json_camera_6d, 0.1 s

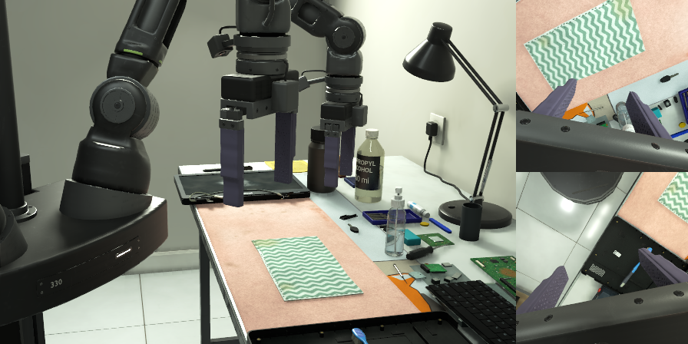R 3 16 817, -1 96 27, 54 -22 81, 110. L 155 5 1213, -2 96 27, 43 -24 87, 78. Camera 514, 1 -96 -27
{"right": {"position": [0.003, 0.016, 0.817], "rotation": [-0.844, -0.157, 0.512, 0.536, -0.221, 0.815], "gripper": 0.110}, "left": {"position": [0.155, 0.005, 1.213], "rotation": [-0.903, -0.130, 0.410, 0.430, -0.239, 0.871], "gripper": 0.078}}

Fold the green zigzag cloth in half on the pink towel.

{"right": {"position": [0.002, 0.017, 0.817], "rotation": [-0.844, -0.156, 0.513, 0.536, -0.223, 0.815], "gripper": 0.110}, "left": {"position": [0.141, 0.036, 1.174], "rotation": [-0.954, -0.097, 0.285, 0.300, -0.253, 0.920], "gripper": 0.064}}
